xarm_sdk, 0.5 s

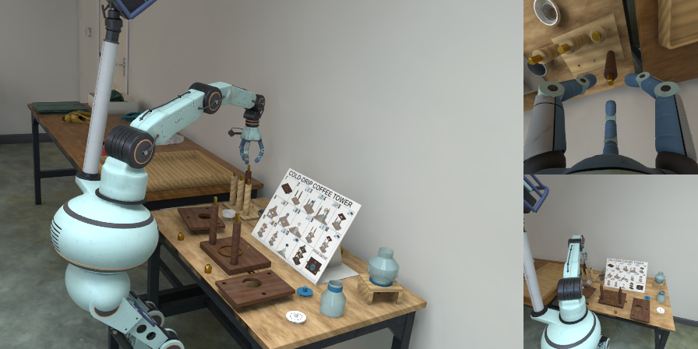R 599 302 218, 1 -1 -100, 74 67 0, 47, tips 0 -32 146, 27 15 146, -27 16 147. Base. Camera -547 -1575 839, 52 80 -30, 85 -52 9
arm.set_servo_cartesian([598.6, 301.9, 217.9, -180.0, 0.4, 132.4])
arm.set_gripper_position(281)
arm.move_thumb(0.0, -31.7, 146.4)
arm.move_index(27.3, 15.4, 146.5)
arm.move_middle(-27.1, 15.9, 146.9)
base.move(0.0, 0.0, 0.0)

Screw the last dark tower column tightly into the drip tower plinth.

arm.set_servo_cartesian([598.9, 301.1, 198.0, -180.5, 0.1, 131.8])
arm.set_gripper_position(283)
arm.move_thumb(0.0, -31.9, 146.3)
arm.move_index(27.5, 15.4, 146.4)
arm.move_middle(-27.8, 15.8, 146.8)
base.move(-0.1, -0.1, 0.0)
